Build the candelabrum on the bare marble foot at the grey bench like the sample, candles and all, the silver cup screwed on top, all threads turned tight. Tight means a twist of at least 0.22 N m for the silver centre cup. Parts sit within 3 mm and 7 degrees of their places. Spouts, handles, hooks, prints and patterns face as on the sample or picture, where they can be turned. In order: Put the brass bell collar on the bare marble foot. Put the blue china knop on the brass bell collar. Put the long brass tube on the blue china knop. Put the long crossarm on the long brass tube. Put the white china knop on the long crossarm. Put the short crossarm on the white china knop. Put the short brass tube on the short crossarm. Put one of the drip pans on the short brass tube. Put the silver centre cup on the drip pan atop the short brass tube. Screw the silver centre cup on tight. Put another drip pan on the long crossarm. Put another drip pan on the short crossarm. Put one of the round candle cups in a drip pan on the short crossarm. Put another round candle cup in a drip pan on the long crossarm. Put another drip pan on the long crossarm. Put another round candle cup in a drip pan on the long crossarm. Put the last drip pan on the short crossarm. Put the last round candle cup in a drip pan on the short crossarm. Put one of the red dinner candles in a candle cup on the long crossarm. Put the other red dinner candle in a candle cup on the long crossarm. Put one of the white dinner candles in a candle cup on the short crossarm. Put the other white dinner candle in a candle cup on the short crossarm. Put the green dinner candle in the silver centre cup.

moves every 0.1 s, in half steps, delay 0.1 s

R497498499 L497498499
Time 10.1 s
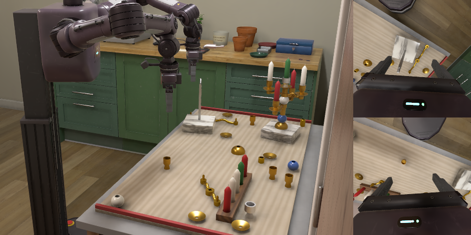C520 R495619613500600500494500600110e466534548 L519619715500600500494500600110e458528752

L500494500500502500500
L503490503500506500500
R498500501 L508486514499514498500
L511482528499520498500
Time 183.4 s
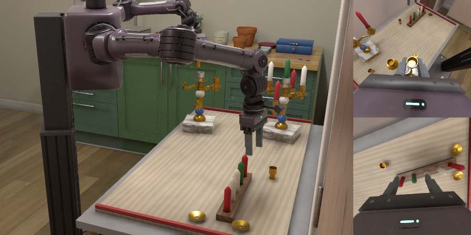C520 R567640554505600496440500420070e501549524 L527595706517570431403500477028e438546755

R508532405510532509500 L522534595500494500500
R505532408510532509500 L523552586501494502500
R500532418509528507500 L520572567503494501500
R498530434508524505500 L517586549502494499500
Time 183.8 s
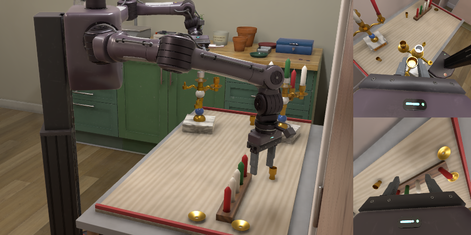C520 R569647534497600503422500438070e501554523 L532604726519570432404499472028e445547754

R494524457506518504500 L512586530502494499500
R496516478503510501500 L505574518
R496508491500504500500 L501552508
L499532503499498498500
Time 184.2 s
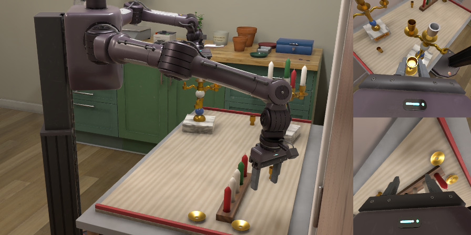C520 R569653525495600508415500447070e502557524 L535623732521571433405500469028e448551753

L497514499
R496498501
hold
hold
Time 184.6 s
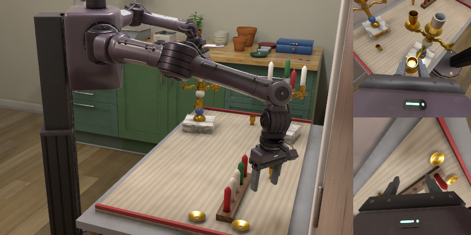C520 R569653526495600507415500447070e502557524 L535625732522570433405500469028e448552754

L497506499
L497514499
L497520499
L499522498
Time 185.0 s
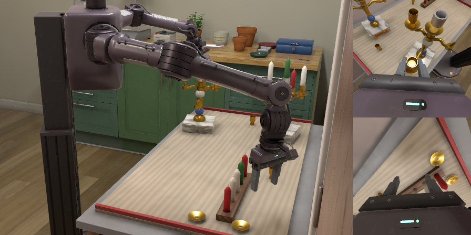C520 R569653526495600507415500447070e502557524 L535627732522570433405500469028e448553753

L497520499
L497514499
L497506499
hold
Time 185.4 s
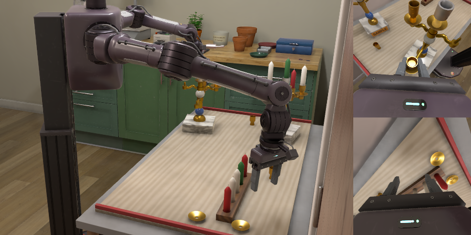C520 R569653526495600507415500447070e502557524 L535632732522570433405500469028e449555753

hold
hold
hold
L496498501
hold
hold
L497498499500500500513
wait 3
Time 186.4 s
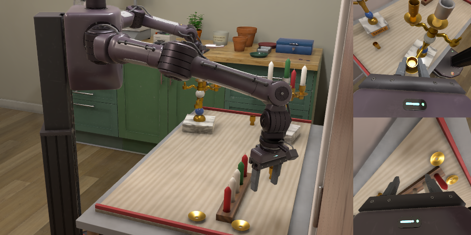C520 R569653526495600507415500447070e502557524 L535632732522570433405500469028e449555753

hold
hold
hold
hold
R495492498500502500500 L497488499
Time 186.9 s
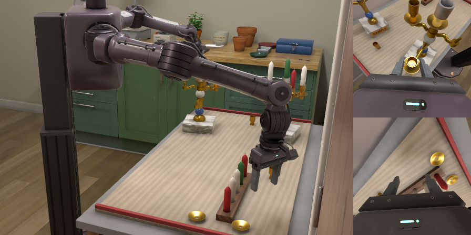C520 R569653526495600507415500447070e502557524 L535632732522570433405500469041e449555753

R491484493503506501500e501490502 L497474499
R479482478503512501500 L498458501e503480497
R465488466503516503494 L504448499500498500503
R454510458506522504500 L527450492503492501500
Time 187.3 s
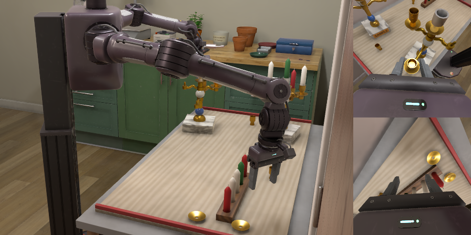C520 R565650521495599509411499454070e498555520 L536624733523570433405500468041e448551754

R447532458510526503500 L555464487504484500500
R448552460512526504500 L582484483505476502500
R451560463512526504500 L596504482505470502500
R462556470512522504500 L597528486505468502500
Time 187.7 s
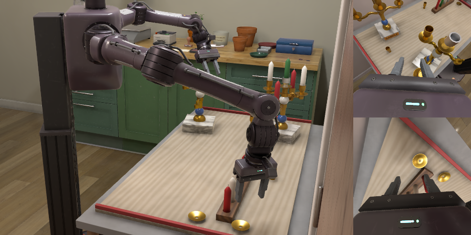C520 R554660513495598519404500472064e491560513 L552620729532573440412500453044e455551751

R471546475511516502500 L591546491506468504500
R482532486509510501500 L573554495506472504500
R488520492504506500500 L555552498505476502500
R493508498 L532542500504482500500
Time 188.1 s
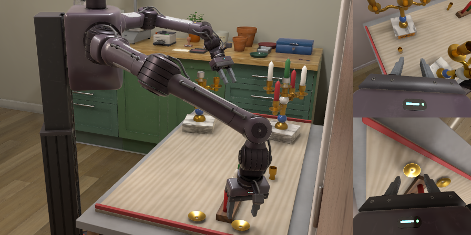C520 R550668508495597526402500481064e490564513 L569630727541577451424499436044e466557745

L513528501504490500500
L501514502
L498504501500498500500
hold
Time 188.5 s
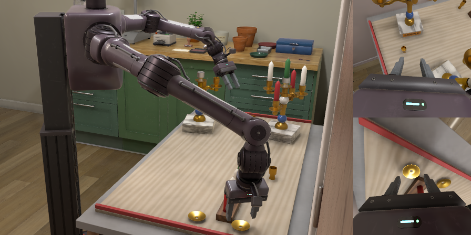C520 R550669508495597526402500481064e490565512 L571634727543578454427500432044e468559744

hold
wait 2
R497498503
R498498505 L494500502
hold
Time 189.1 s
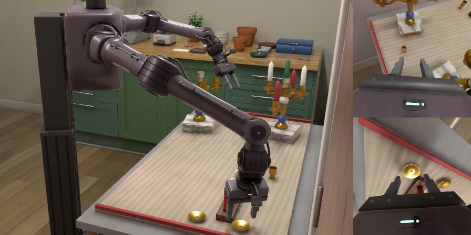C520 R550669509495597525402500481064e490565513 L571635728543578454427500432044e468559744

hold
hold
R496504501
R496512501
R498524501
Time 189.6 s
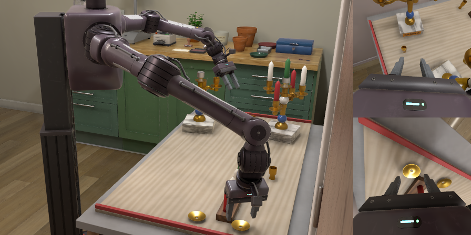C520 R550670509495597525402500481064e490565513 L571635728543578454427500432044e467559744

R498530501 L498498501
R498524501
R498514501
R496506501
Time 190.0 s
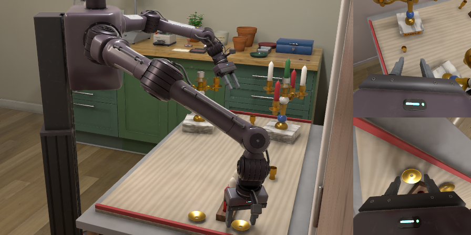C520 R550676509495597526402500481064e492569515 L571635728543578454427500432044e468559744

R496500501
hold
R498498501500500500482
hold
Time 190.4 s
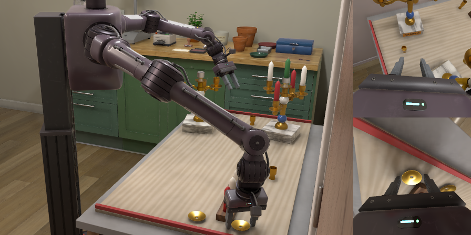C520 R550676509495597525402500481064e492569515 L571635728543578454427500432044e468559744

R496498501
hold
hold
hold
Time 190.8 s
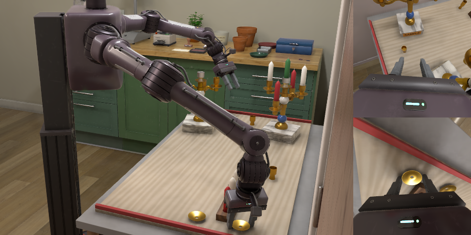C520 R550676509495597526402500481054e492569515 L571635728543578454427500432044e468559744

hold
hold
R498486501500500500490
R499470503
R507448508
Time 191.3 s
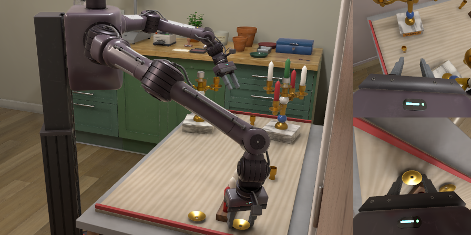C520 R550673509495597526402500481054e491567514 L571635728543578454427500432044e468559744

R515428516
R525414527500502500500
R534410538
R536414555500502500500
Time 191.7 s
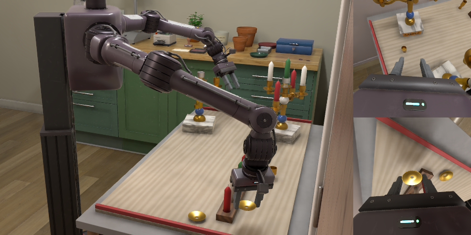C520 R557654515496597525402500483054e491560513 L571635728543578454427500432044e468559744

R535422568e522466519
R531434580500502500500e524470518
R524444589e521472522
R514456597500502500500e518478519
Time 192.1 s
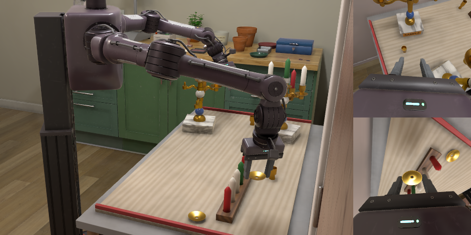C520 R564640534496597525401500484054e494553516 L571635728543578454427500432044e468558744

R509464601e518488519
R500474605e518496519
R494476607501502502500e521494522
R490482607e521494520
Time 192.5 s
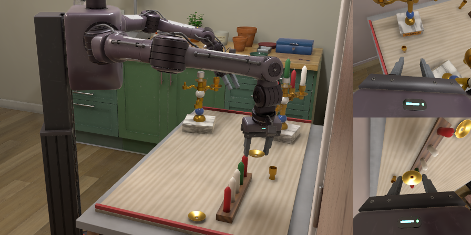C520 R565635554496597525401500485054e497551519 L571635728543578454427500432044e468559744

R486486606
R481488606502500499500
R477488606
R472490605
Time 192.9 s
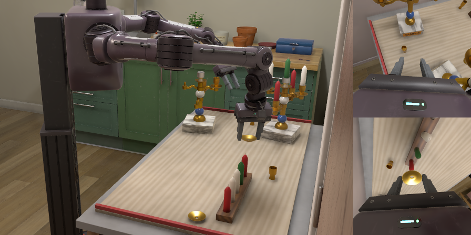C520 R562633577496597526401500485054e501551523 L571635728543578454427500432044e467559744

R471492603
R469492602e530494544
R466492601
R464492602
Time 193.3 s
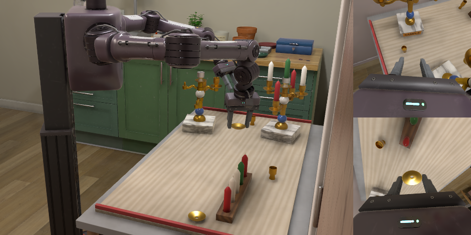C520 R555631604496597526401500485054e506550531 L571635728543578454427500432044e467559744

R464492600
R464492600500498500500
R461492599
R459492599
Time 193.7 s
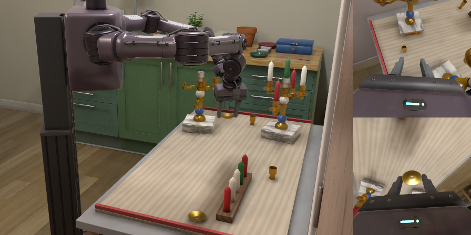C520 R548630623496597525401500484054e513551543 L571635728543578454427500432044e467559744

R459492598502498499500e523498575
R457492598e520496574
R456490596e516496580
R455492595500498500500
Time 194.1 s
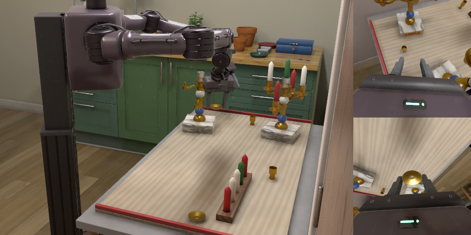C520 R539629646496597525401500484054e517551559 L571635728543578454427500432044e467559744

R455492595
R453494595502498499500
R454494593502498499500
R457500583500498500500
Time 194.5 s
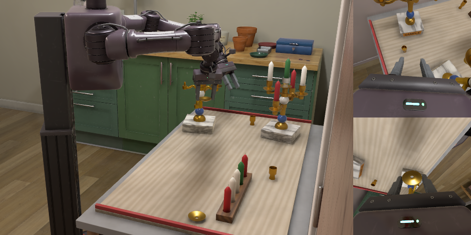C520 R530628667495597525402500482054e518551578 L571635728543578454427500432044e467559744

R463506570
R474512544
R486514520
R495508504
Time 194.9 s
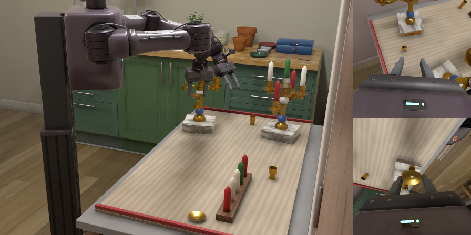C520 R524630679495597525402500481054e516553589 L571635728543578454427500432044e467559744

hold
hold
R497498497
R497500497
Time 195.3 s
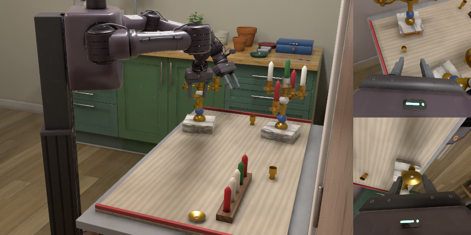C520 R524631679495597525402500481054e516553589 L571635728543578454427500432044e468559744

R497506497
R499514496
R499522496
R499526496
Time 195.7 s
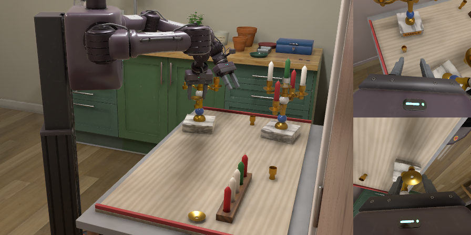C520 R524634679495597525402500482054e516555589 L571635728543578454427500432044e467559744

R497522497
R497516499
R497508499
hold
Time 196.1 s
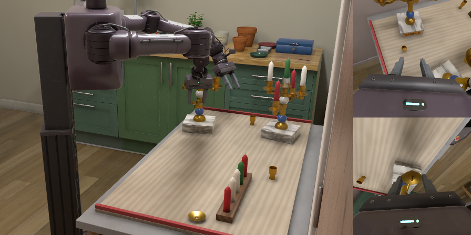C520 R524638679495597525402500481054e516557589 L571635728543578454427500432044e467559744

hold
R497500499500500500513
hold
hold
hold
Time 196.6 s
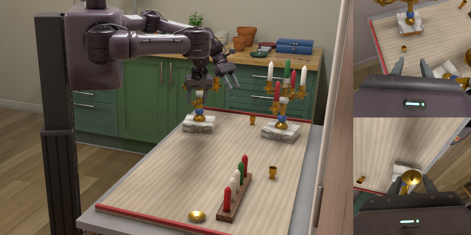C520 R524638679495597525402500481067e516557589 L571635728543578454427500432044e467559744

R499498496
hold
hold
hold
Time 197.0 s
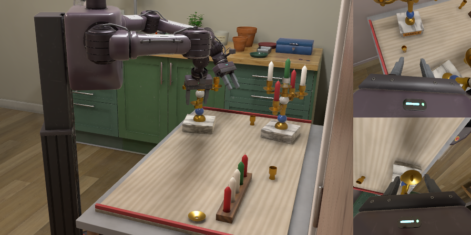C520 R524638679495597525402500481067e516557589 L571635728543578454427500432044e467559744

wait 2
R499498496
R500498494
hold
R498500494
hold
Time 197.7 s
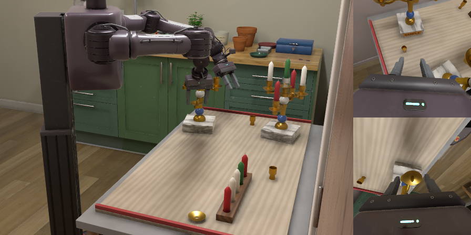C520 R524638678495597525402500481067e516557589 L571635728543578454427500432044e467559744

hold
R497486499e499488503 Le510502494
R499474496
R501464491500498500500
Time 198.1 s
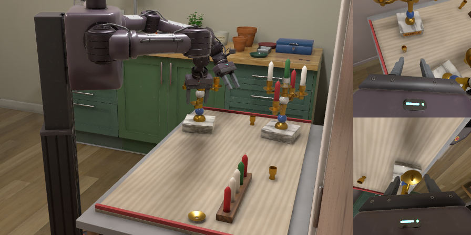C520 R524635678495597525402500481067e516555588 L571635728543578454427500432044e468559744

R505458485498496501477
R519464465493490498500e500466494
R533476442488482496500e497450493
R546488424485476495500e498456488
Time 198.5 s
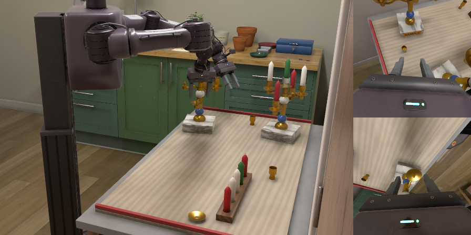C520 R530628669495598518404500471044e516547586 L571635728543578454427500432044e468559744

R553496415485474495500e496456484
R556506412483474494500e494458490
R557510414484472491500e495472493
R557514416484472491500
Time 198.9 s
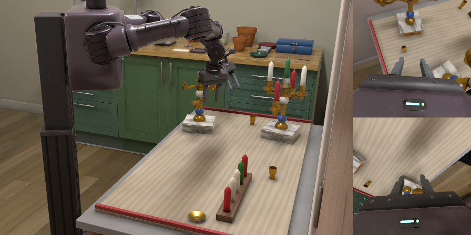C520 R541629653497600507411500454044e516538581 L571635728543578454427500432044e467559744

R557518416483474489500
R557522416483472489500
R556524418485472489500
R557526420486472486500
